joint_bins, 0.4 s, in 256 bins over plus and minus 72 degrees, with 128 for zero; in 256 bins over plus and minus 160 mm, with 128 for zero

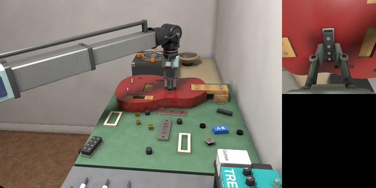R joints 45 92 224 252 0 -92 135, 717 -657 70, 0 0 -100, 0 100 0, 25. Torso joints 621. Base. Camera -322 -708 526, 88 16 -44, 16 -99 -5

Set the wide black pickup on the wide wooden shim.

128 129 128 128 128 127 128 90 128 128 128 128
